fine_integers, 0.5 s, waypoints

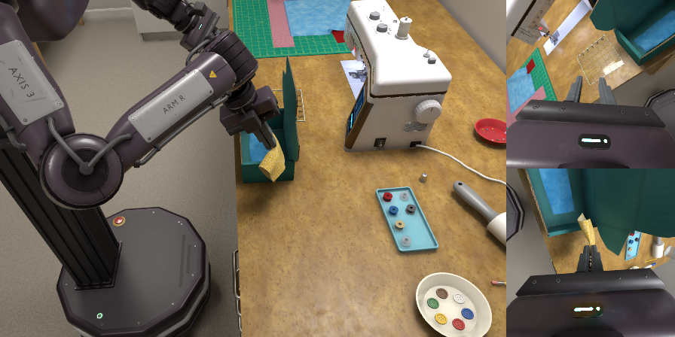R 473 -126 913, 42 -1 -91, 91 0 42, 2. L 394 211 936, 71 -1 -71, -51 -71 -50, 30. Base. Camera 412 -746 1484, 3 69 -72, 100 -7 -3
47341,-12643,91267,19804,19728,4335,174,39441,21121,93613,-24597,10263,-10203,3042,0,0,0

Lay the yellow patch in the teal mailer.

48002,-279,90548,19546,19429,4748,248,39477,21235,93575,-24599,10263,-10204,3041,-5,23,-1
